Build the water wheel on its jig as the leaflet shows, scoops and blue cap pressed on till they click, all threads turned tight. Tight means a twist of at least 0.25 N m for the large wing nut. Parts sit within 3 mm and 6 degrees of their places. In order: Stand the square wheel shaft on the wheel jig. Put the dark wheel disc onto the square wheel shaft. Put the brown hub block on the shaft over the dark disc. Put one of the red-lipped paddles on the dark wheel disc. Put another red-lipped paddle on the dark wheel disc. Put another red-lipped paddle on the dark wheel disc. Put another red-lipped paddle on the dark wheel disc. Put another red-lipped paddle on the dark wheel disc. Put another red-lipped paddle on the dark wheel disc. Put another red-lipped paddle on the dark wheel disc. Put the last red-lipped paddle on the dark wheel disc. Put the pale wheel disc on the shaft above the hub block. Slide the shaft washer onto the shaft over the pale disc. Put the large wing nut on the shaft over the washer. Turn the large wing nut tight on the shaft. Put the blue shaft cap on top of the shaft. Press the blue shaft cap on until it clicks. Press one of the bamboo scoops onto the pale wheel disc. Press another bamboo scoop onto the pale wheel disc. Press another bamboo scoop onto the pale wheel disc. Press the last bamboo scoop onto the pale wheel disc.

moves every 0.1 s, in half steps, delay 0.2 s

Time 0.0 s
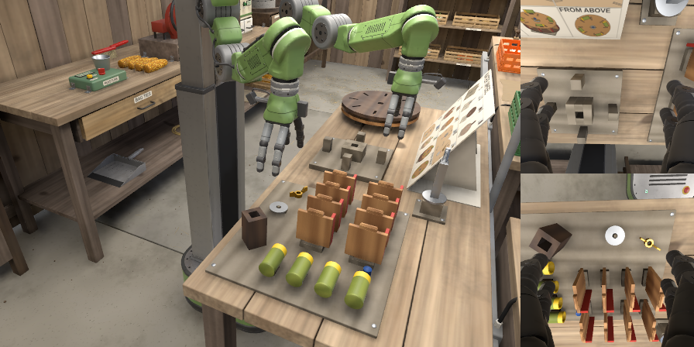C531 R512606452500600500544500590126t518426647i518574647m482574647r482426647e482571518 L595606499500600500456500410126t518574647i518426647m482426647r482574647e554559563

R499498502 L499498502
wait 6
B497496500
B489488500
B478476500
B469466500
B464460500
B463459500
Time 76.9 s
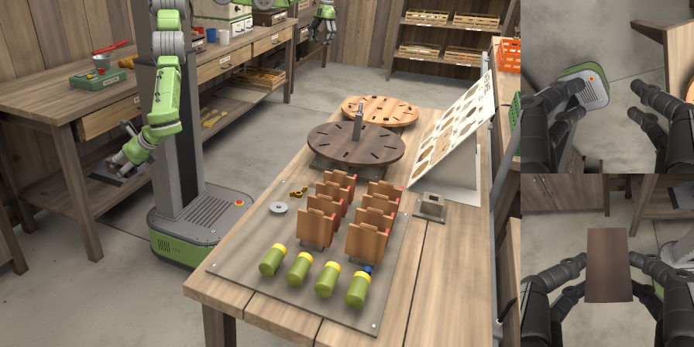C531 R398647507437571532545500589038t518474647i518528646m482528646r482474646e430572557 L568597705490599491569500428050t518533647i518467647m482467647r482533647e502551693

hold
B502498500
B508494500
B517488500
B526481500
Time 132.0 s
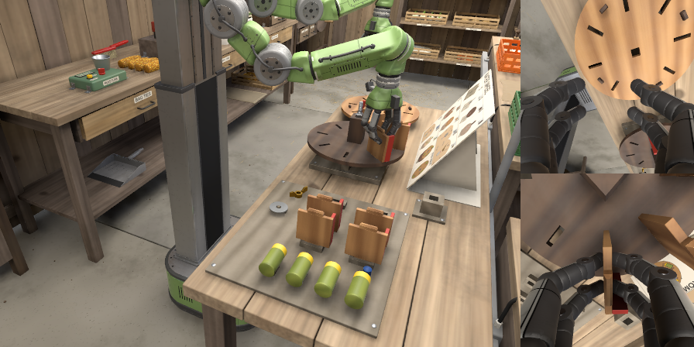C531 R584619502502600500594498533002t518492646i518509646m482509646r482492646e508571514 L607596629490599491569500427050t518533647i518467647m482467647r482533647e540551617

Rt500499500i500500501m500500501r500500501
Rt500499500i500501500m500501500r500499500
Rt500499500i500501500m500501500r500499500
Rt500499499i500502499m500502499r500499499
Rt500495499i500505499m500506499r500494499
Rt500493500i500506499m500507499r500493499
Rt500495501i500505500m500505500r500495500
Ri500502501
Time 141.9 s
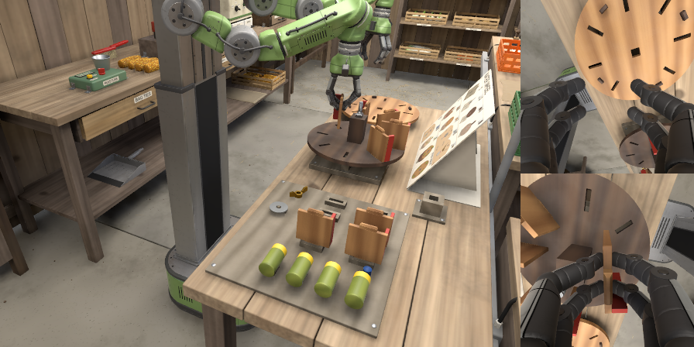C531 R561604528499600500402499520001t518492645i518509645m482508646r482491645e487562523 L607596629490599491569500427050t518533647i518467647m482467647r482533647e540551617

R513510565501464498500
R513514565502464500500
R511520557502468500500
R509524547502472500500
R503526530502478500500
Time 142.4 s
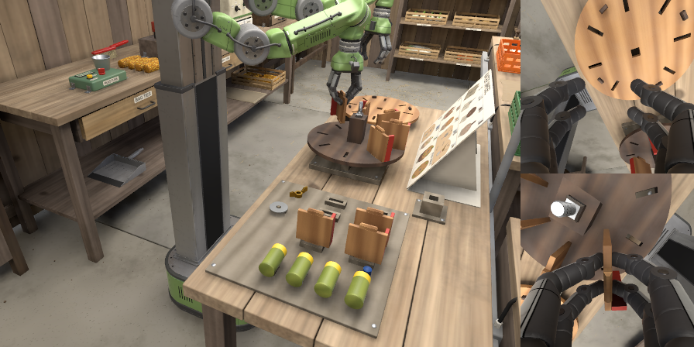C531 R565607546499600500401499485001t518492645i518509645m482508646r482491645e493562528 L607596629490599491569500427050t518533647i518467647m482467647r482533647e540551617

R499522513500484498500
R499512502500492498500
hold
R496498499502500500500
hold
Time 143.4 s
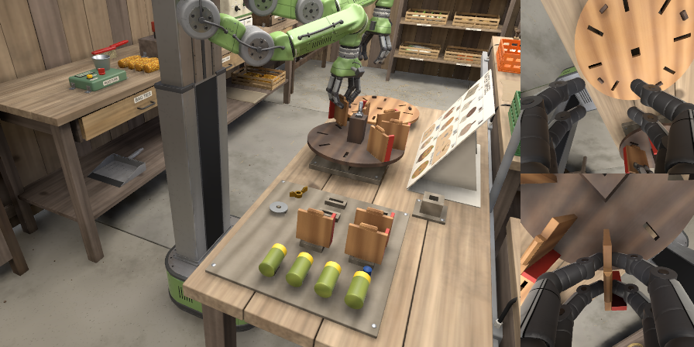C531 R567613554498600501405499468001t518492645i518509645m482508646r482491645e495563531 L607596629490599491569500427050t518533647i518467647m482467647r482533647e540551617

R498508499
R498508499
R498510499
R496510499
R496506499
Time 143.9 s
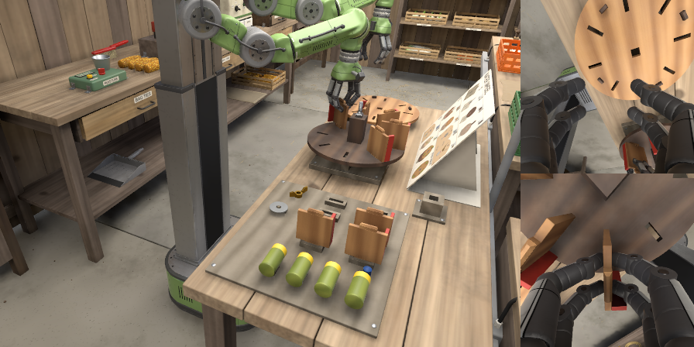C531 R567616554497600501406498467001t518492645i518509645m482508646r482491645e495564531 L607596629490599491569500427050t518533647i518467647m482467647r482533647e540551617

Rt500528482i500458467m500458467
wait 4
R498500499
hold
hold
Rt500515492i500476486m500476486r500524487
Rt500501500i500499500m500499500r500501500
Rt500499500i500501500m500501500r500499500
Rt500499500i500501500m500501500r500499500
Rt500498499i500501499m500501499r500499499
Rt500498500i500502500m500501500r500498500
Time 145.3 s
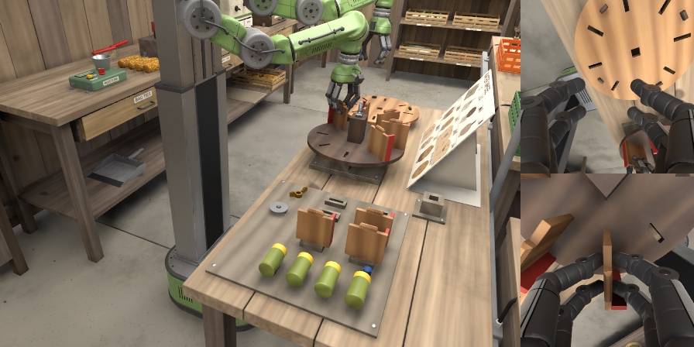C531 R567617554497600501406498467005t518490646i518511646m482511646r482490646e495565531 L607596629490599491569500427050t518533647i518467647m482467647r482533647e540551617

Rt500494500i500505500m500506500r500494500
Rt500495501
hold
Ri500502501r500498501
R498490499
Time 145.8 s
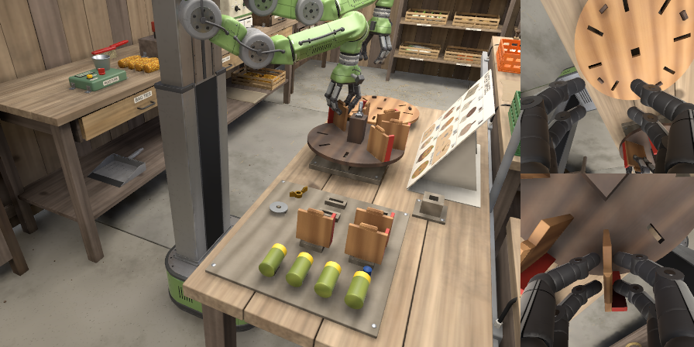C531 R567618554497600501406498467015t518484646i518515646m482515646r482485646e495565531 L607596629490599491569500427050t518533647i518467647m482467647r482533647e540551617

R498474499t500499500
R498458499
R498444499500498500500
R494444491500496500500t500496501i500504500m500504501r500497500
R491452478500494500500
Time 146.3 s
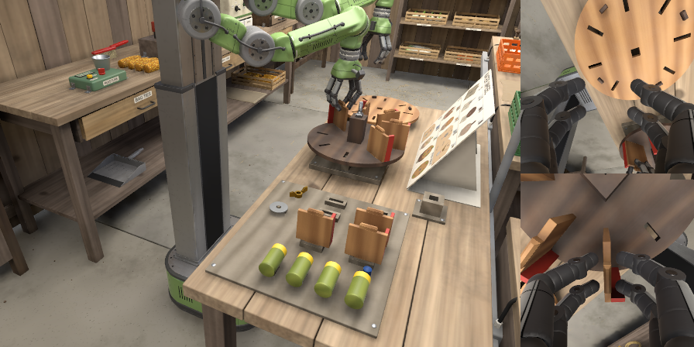C531 R567613554498600501406498467019t518483646i518517647m482517646r482482647e495563531 L607597629490599491569500427050t518533647i518467647m482467647r482533647e540551617

R489460455500490502500t500497500i500503500m500503500r500497500
R485466429500488502500
R483474410500484500500
R484484399498482499500
R485494393498482500500
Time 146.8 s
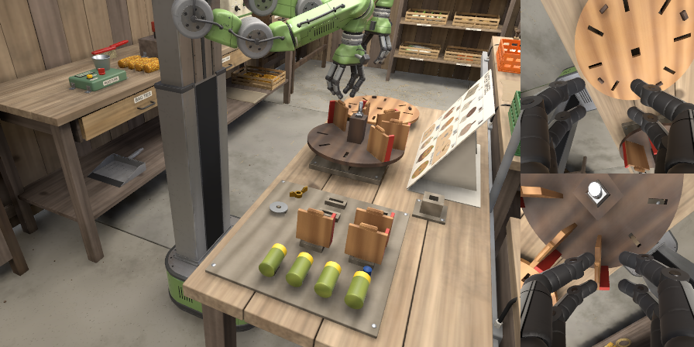C531 R565600544497600502408498460026t518479647i518521647m482521647r482479647e493557528 L607597629490599491569500427050t518533647i518467647m482467647r482533647e540551617

R485500393498484500500
R487504394500484500500
R492506395500482498500
R492508395498482499500
R491510393498482500500
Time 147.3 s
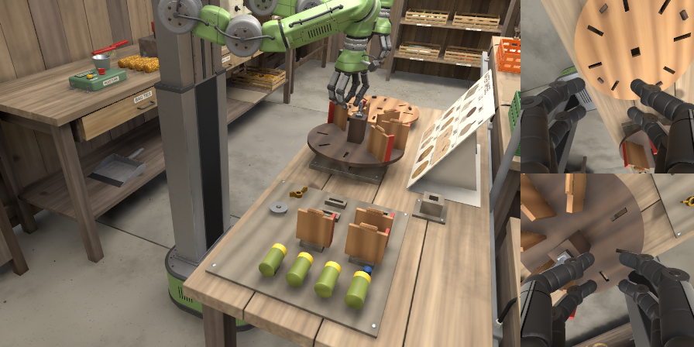C531 R562599516498600502416499446026t518479646i518521647m482521646r482479647e488554520 L607596629490599491569500427050t518533647i518467647m482467647r482533647e540551617

R494514395498484500500
R496516394498484499500
R496518394498482499500
R496518394498482499500
R498520396500482498500
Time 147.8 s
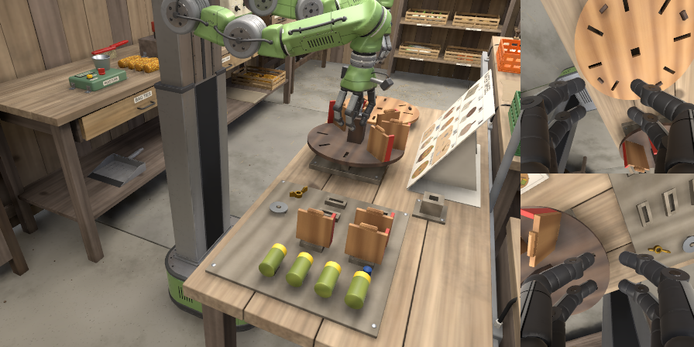C531 R561603484498600501427499431027t518479646i518521647m482521646r482479647e491553510 L607596629490599491569500427050t518533647i518467647m482467647r482533647e540551617

R498522398500484498500
R500524397498484499500
R500524397498482499500
R502526397498482499500
R504526396499482496500
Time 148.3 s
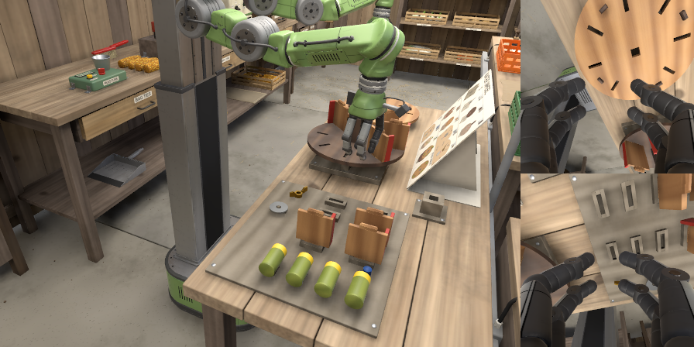C531 R561608459498600501438500422027t518479646i518521647m482521646r482479647e497552500 L607596629490599491569500427050t518533647i518467647m482467647r482533647e540551617

R504526403499484496500
R504526411498486499500
R505522427498488499500
R504514448498490499500
R503508470498494499500
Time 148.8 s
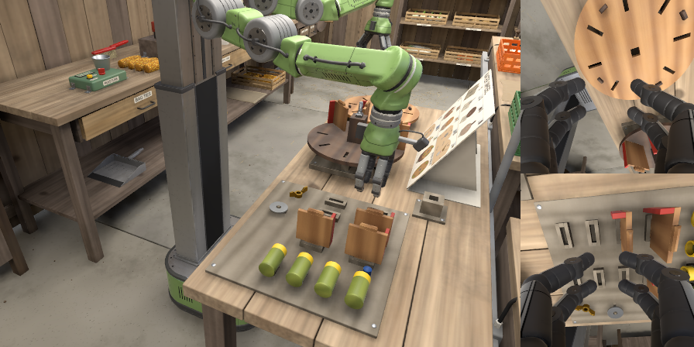C531 R562616432499600501451500413027t518479646i518521647m482521646r482479647e505548483 L607596629490599491569500427050t518533647i518467647m482467647r482533647e540551617

R502502489
hold
hold
hold
hold
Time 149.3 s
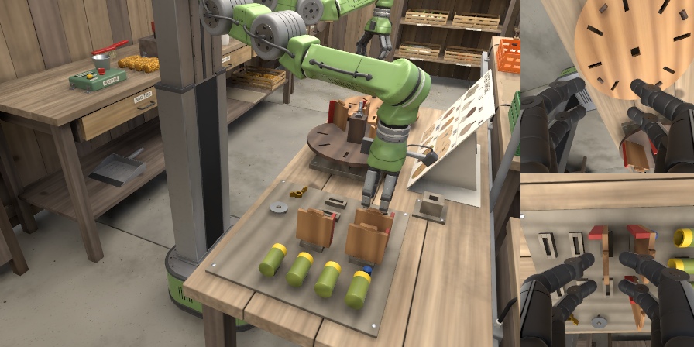C531 R563618424499600500455500411027t518479646i518521647m482521646r482479647e508545477 L607596629490599491569500427050t518533647i518467647m482467647r482533647e539551617

hold
hold
R499498502
hold
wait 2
R497516503t500505500i500495500m500496500r500504500
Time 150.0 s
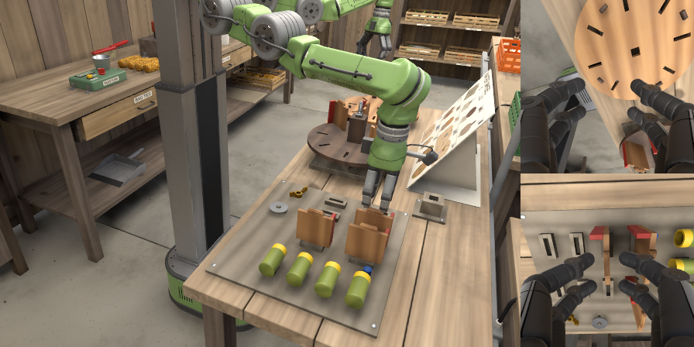C531 R563618424499600500455500411027t518479646i518521647m482521646r482479647e508545478 L607596629490599491569500427050t518533647i518467647m482467647r482533647e540551617

R497532503t500508498i500488496m500489497r500512496
R497542503t500501500i500498500m500499500r500503500
R498542500500500498500t500504499i500493498m500494498r500507498
R498540500t500512495i500483493m500483493r500517493
R496534501t500501500i500498500m500498500r500502500
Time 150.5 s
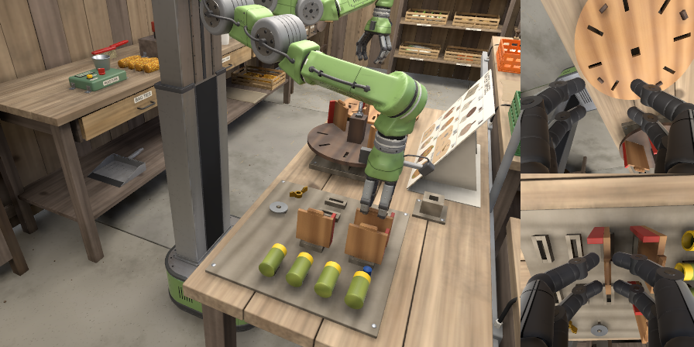C531 R563626425499600500455500411015t518483646i518515646m482515645r482486646e509547477 L607596629490599491569500427050t518533647i518467647m482467647r482533647e540551617

R498520500t500495502i500508503m500506503r500492503
Rt500494503i500510503m500508503r500491503
Rt500497502i500506502m500505502
R498496500t500502500i500498500m500498500r500502500
Rt500506500i500495500m500495500r500505500
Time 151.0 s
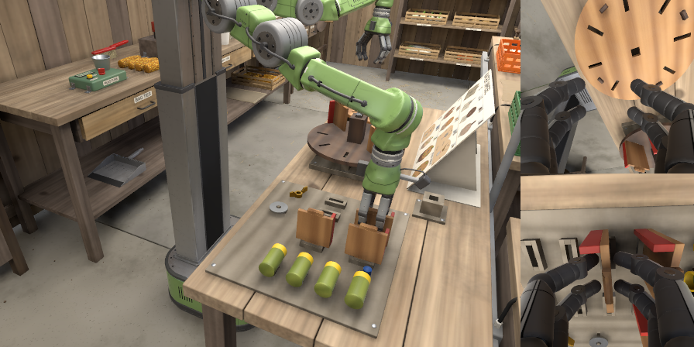C531 R563632424500600500455500411018t518483647i518516646m482516646r482483647e509549476 L607596629490599491569500427050t518533647i518467647m482467647r482533647e540551617

Rt500506500i500495500m500495500r500506500
Rt500505500i500495500m500495500r500505500
Rt500506500i500495500m500495500r500506500
Rt500506500i500494500m500494500r500506500
Rt500507497i500491496m500491496r500509496
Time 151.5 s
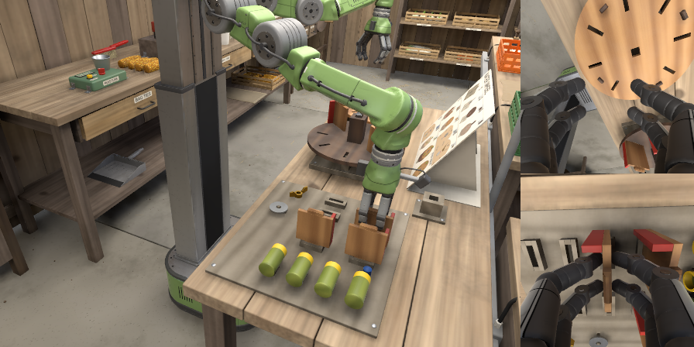C531 R563632424500600500455500411006t518489647i518512647m482511647r482489647e509549477 L607596629490599491569500427050t518533647i518467647m482467647r482533647e539551617

Rt500518489i500472484m500473484r500526484
Rt500529480i500459469m500460470r500540470
Rt500532477i500456465m500457466r500543466
Rt500531478i500457466m500458467r500542467
Rt500530479
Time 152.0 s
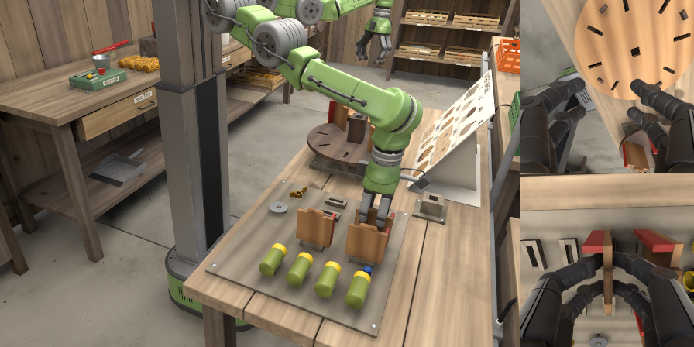C531 R563632424500600500455500411001t518492646i518509646m482509646r482492646e509549477 L607596629490599491569500427050t518533647i518467647m482467647r482533647e540551617

Rr500541468
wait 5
R496496501
hold
hold
hold
R499490502
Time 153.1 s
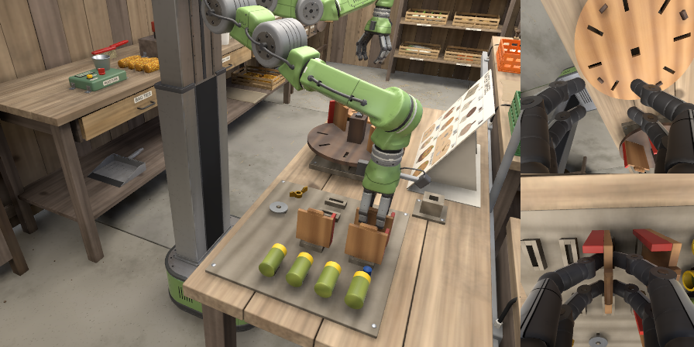C531 R563632424500600500455500411001t518493646i518509646m482509646r482492646e509549477 L607596629490599491569500427050t518533647i518467647m482467647r482533647e540551617

R499482502
R499478502
R496478501
R497476503500504500500
R497474507500510500500
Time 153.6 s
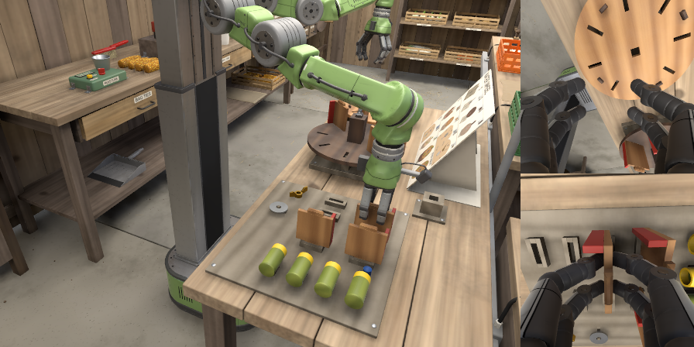C531 R563628425500600500455500411001t518493646i518509646m482509646r482492646e509548477 L607596629490599491569500427050t518533647i518467647m482467647r482533647e540551617

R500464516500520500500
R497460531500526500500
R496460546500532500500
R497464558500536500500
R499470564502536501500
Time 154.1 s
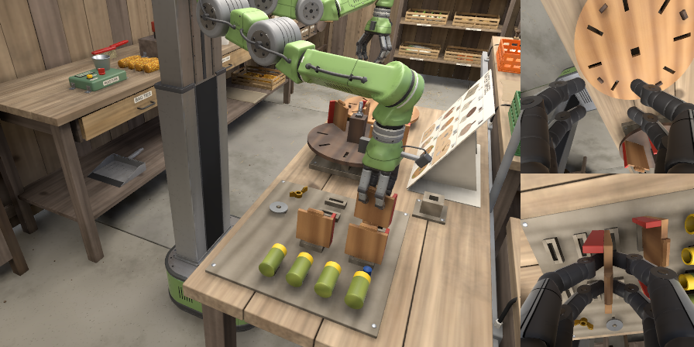C531 R563619431500600500439500421001t518493646i518509646m482509646r482492646e505550483 L607596629490599491569500427050t518533647i518467647m482467647r482533647e540551617

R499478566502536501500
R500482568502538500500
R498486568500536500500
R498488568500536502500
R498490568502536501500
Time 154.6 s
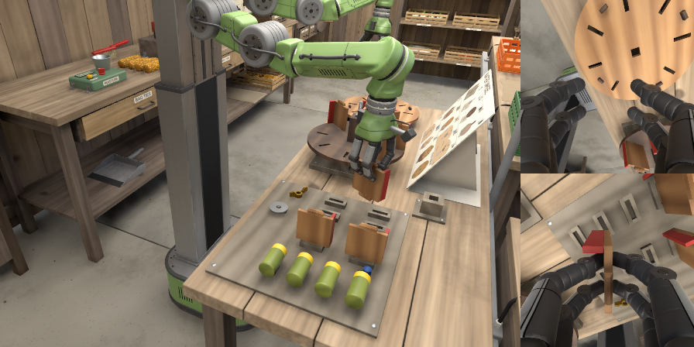C531 R563613447501600500417500444001t518493646i518509646m482509646r482492646e501553492 L607596629490599491569500427050t518533647i518467647m482467647r482533647e540551617

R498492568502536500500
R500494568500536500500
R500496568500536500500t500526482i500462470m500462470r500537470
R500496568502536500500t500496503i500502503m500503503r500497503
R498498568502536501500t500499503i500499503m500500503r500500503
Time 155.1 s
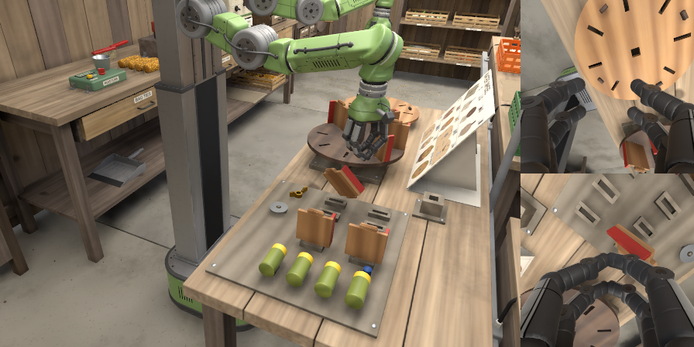C531 R563611465500600499403500475000t518496644i518505644m482505644r482496644e496557502 L607596629490599491569500427050t518533647i518467647m482467647r482533647e540551617

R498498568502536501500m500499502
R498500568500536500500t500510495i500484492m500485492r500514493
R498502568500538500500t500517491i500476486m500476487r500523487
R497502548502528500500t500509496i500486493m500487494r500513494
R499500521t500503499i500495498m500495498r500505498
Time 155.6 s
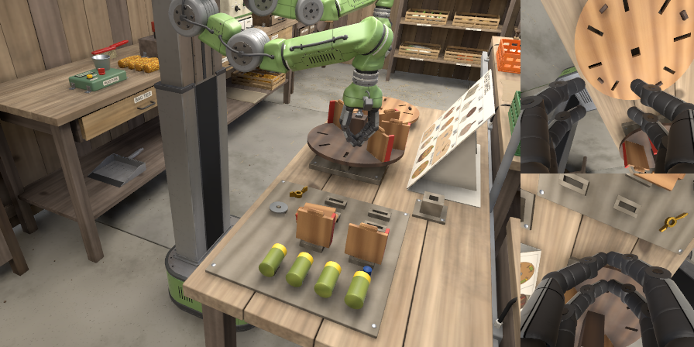C531 R563611484500600499400500509000t518495646i518505647m482506646r482495646e492561510 L607596629490599491569500427050t518533647i518467647m482467647r482533647e540551617

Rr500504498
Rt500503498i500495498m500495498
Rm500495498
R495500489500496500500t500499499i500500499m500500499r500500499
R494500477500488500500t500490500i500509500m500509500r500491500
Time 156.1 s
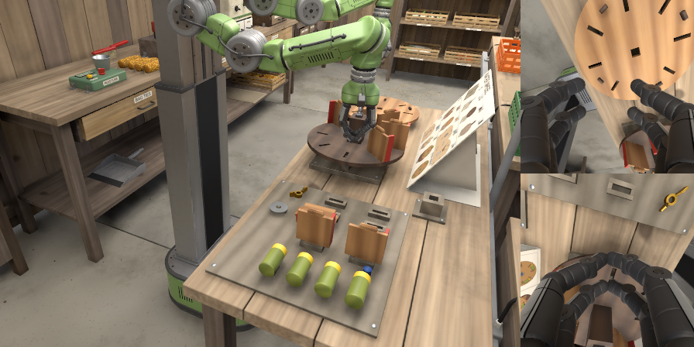C531 R563611489500600500402500518000t518494647i518506647m482506647r482494646e490562512 L607596629490599491569500427050t518533647i518467647m482467647r482533647e540551617

R494502458500480500500t500485500i500516500m500515500r500485500
R493506442500474500500t500487500m500514500r500486500
R492506430500468498500
R490506424500464498500
R490506422500464500500m500501500
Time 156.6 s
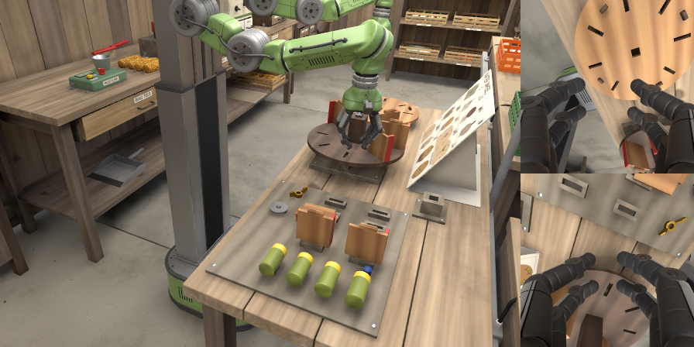C531 R562612479500600501400500501026t518479646i518520647m482520646r482480646e492561509 L607596629490599491569500427050t518533647i518467647m482467647r482533647e540551617

R490506424498464500500t500501500
R490506424498464499500i500499499r500501500
R490506424500464498500m500499500
R490506422500464500500i500499500
R490504424498464500500
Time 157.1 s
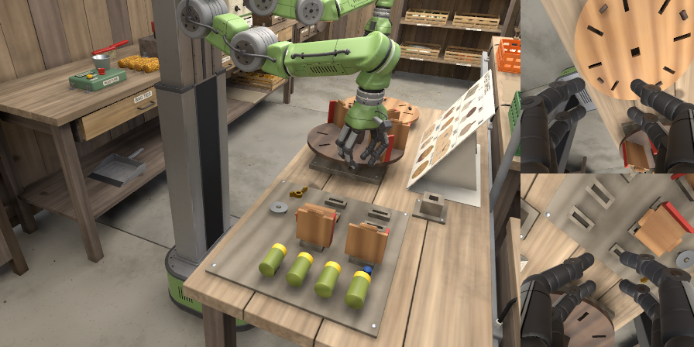C531 R560614458500600501405500468027t518479646i518521646m482522646r482478646e495558501 L607596629490599491569500427050t518533647i518467647m482467647r482533647e540551617

R490504424498464499500
R490506424500464498500
R490506424500464500500
R490504424498464500500
R490504424498464499500
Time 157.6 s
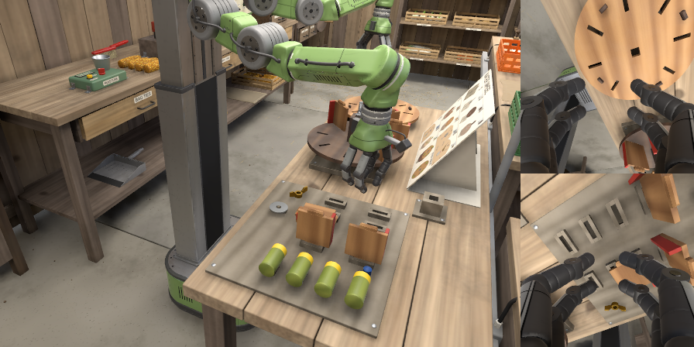C531 R558616437500600501422501438026t518479646i518521647m482521646r482479646e500553489 L607596629490599491569500427050t518533647i518467647m482467647r482533647e540551617

R490506424498464499500
R492506430498466499500
R493504436500470498500
R492502450500478498500
R494500466498484500500
